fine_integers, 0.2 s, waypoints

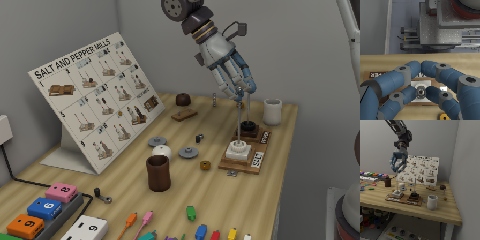R 600 -196 1047, -58 0 -82, -1 100 0, 0, tips 19 -5 146, 18 8 146, -18 13 147, -18 -12 147. Base. Camera 435 616 1376, 34 -83 -44, -93 -36 -6
60014,-19645,104656,83,-25274,12,0,1873,-514,14587,1842,781,14603,-1842,1328,14681,-1842,-1152,14701,0,0,0

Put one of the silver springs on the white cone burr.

60019,-19655,103992,80,-25279,15,0,1874,-256,14465,1842,405,14434,-1842,689,14470,-1842,-503,14488,2,2,0
